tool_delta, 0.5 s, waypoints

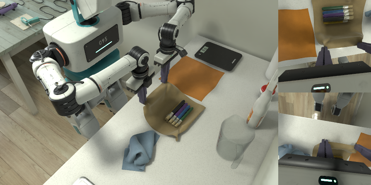R -6 850 736, 4 100 5, 60 -7 80, 2. L 96 851 861, -4 100 -6, -61 -7 -79, 3. Base. Camera 1837, -2 74 68, 100 3 0

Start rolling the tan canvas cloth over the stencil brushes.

R547496537501500501498 L454497535500499500497 B500500500
